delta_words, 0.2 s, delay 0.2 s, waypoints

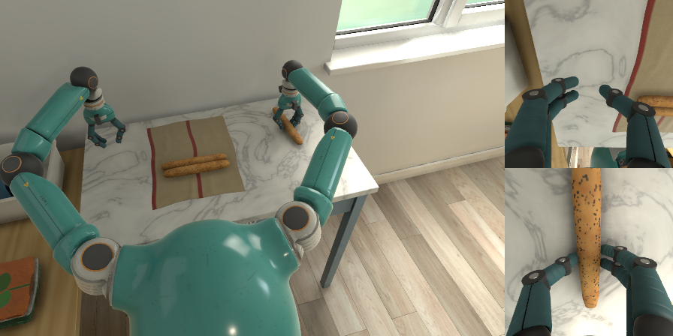R 133 868 1006, 0 100 0, 91 0 41, 30, tips 0 -23 145, 12 24 146, -12 23 147. L -476 782 824, 1 100 -1, 97 0 24, 30, tips 0 24 146, 12 -23 147, -12 -23 147. Base. Camera 1748, 0 75 67, 100 0 0

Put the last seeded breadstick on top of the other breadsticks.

R left 18 up 39 near 12 tipaway 0 close 15t500508498i500494498m500494498 L right 0 tipaway 0 close 1t500500500i500500500m500499500 B500500500
